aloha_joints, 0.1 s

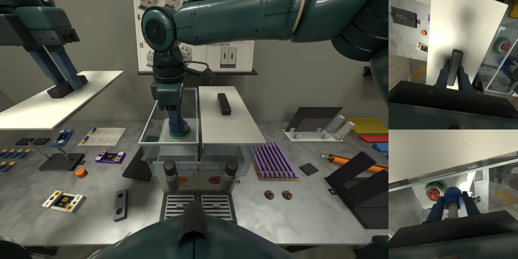R joints 123 4 -104 85 124 -84 165, 406 51 304, 0 -1 -100, -100 0 0, 44. L joints 137 53 -104 97 -59 110 -134, 395 276 421, 1 -1 -100, 0 -100 1, 21. Torso joints 384. Base. Head 0 41. Camera 113 0 532, 75 0 -66, 0 -100 0
[2.397, 0.933, -1.818, 1.701, -1.022, 1.916, -2.333, 0.19, 2.152, 0.069, -1.820, 1.486, 2.168, -1.460, 2.874, 0.40, 0.384, 0.000, 0.000, 0.000, -0.002, 0.721]

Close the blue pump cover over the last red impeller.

[2.398, 0.933, -1.817, 1.701, -1.021, 1.917, -2.333, 0.00, 2.116, 0.028, -1.852, 1.324, 2.157, -1.492, 2.759, 0.31, 0.384, 0.000, 0.000, 0.000, 0.000, 0.720]
